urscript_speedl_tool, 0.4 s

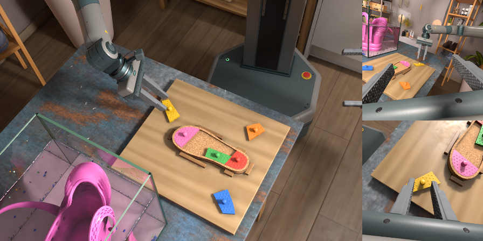R -138 1055 745, 57 82 -7, -12 0 -99, 36. L 370 864 661, -99 7 12, 8 -38 92, 128. Camera 1124, -6 84 54, 100 7 0

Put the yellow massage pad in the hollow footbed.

speedl(in_tool([0.006, 0.002, 0.067, 0.00, 0.00, 0.00]), a=5) # right
rq_move(184) # right
speedl(in_tool([0.000, 0.000, 0.000, 0.00, 0.00, 0.00]), a=5) # left
rq_move(0) # left
